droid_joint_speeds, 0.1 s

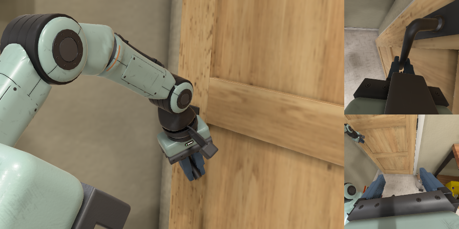R joints -25 -30 0 121 19 45 127, 241 -61 1181, 45 71 -54, 85 -52 2, 94. L joints 69 15 10 78 -17 32 68, 206 748 960, 19 54 -82, 81 38 44, 16. Torso joints 280. Camera 287 -281 1309, -13 97 -22, 99 14 6

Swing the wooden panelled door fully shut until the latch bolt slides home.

[0.00, -0.01, 0.01, 0.01, 0.00, 0.00, 0.01, 0.00, -0.03, 0.44, 0.12, -0.78, 0.05, 0.30, -0.36, 0.99, 0.000]
